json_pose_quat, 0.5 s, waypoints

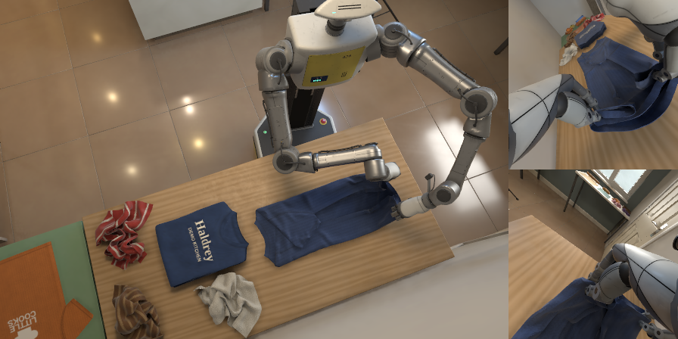R 521 176 926, 1 0 -100, -14 99 0, 0, tips 16 37 134, 23 52 135, 7 53 136, -11 51 132. L 686 196 924, 1 0 -100, -14 99 0, 0, tips 18 -45 135, 24 -60 135, 6 -58 136, -11 -54 131. Base. Camera 911 -471 2459, -32 7 -94, 20 98 0
{"right": {"position": [0.521, 0.176, 0.926], "rotation": [0.003, -0.068, 0.998, -0.001], "gripper": 0.000, "thumb": [0.016, 0.037, 0.134], "index": [0.023, 0.052, 0.135], "middle": [0.007, 0.053, 0.136], "ring": [-0.011, 0.051, 0.132]}, "left": {"position": [0.686, 0.196, 0.924], "rotation": [0.003, -0.071, 0.997, 0.000], "gripper": 0.000, "thumb": [0.018, -0.045, 0.135], "index": [0.024, -0.060, 0.135], "middle": [0.006, -0.058, 0.136], "ring": [-0.011, -0.054, 0.131]}, "base": [0.000, 0.000, 0.000]}

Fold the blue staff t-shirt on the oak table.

{"right": {"position": [0.525, 0.137, 0.972], "rotation": [0.001, -0.068, 0.998, -0.002], "thumb": [0.019, 0.061, 0.125], "index": [0.021, 0.040, 0.129], "middle": [0.006, 0.046, 0.132], "ring": [-0.011, 0.052, 0.132]}, "left": {"position": [0.691, 0.156, 0.970], "rotation": [0.002, -0.070, 0.998, 0.000], "thumb": [0.020, -0.068, 0.125], "index": [0.023, -0.050, 0.130], "middle": [0.006, -0.051, 0.132]}}
